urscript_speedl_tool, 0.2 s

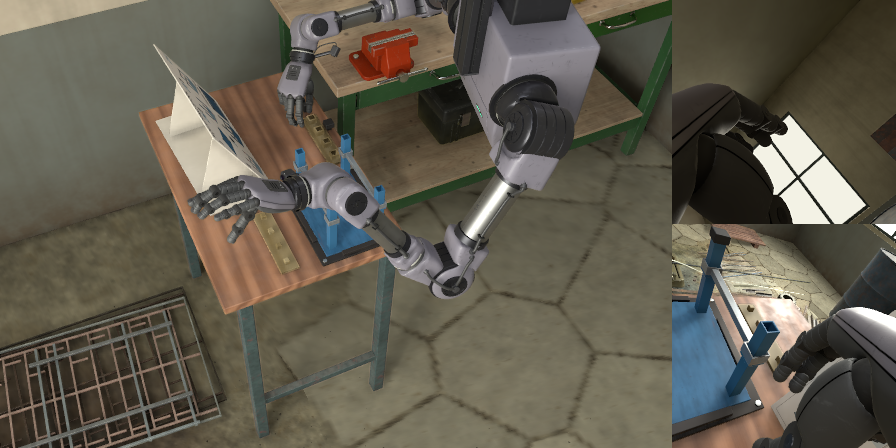R -74 1380 1542, 10 99 -13, -40 -8 -91, 49, tips 15 15 124, 23 79 126, 5 79 125, -11 40 66, -27 37 60. L -204 1039 884, -76 43 -49, 43 90 11, 96, tips 15 12 123, 26 -105 124, 5 -106 125, -16 -106 122, -40 -102 103. Base. Camera 1569, 1 76 65, 100 -1 0

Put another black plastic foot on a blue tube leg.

speedl(in_tool([-0.014, -0.133, 0.072, 0.10, -0.07, -0.70]), a=5) # right
rq_move(126) # right
set_thumb([0.000, 0.000, 0.000]) # right
set_index([0.000, 0.000, 0.000]) # right
set_middle([0.000, 0.000, 0.000]) # right
set_ring([0.000, 0.000, 0.000]) # right
set_little([0.000, 0.000, 0.000]) # right
speedl(in_tool([0.000, 0.000, 0.000, 0.00, 0.00, 0.00]), a=5) # left
rq_move(0) # left
set_thumb([0.000, 0.000, 0.000]) # left
set_index([0.000, 0.000, 0.000]) # left
set_middle([0.000, 0.000, 0.000]) # left
set_ring([0.000, 0.000, 0.000]) # left
set_little([0.000, 0.000, 0.000]) # left
set_base([0.000, 0.000, 0.00])
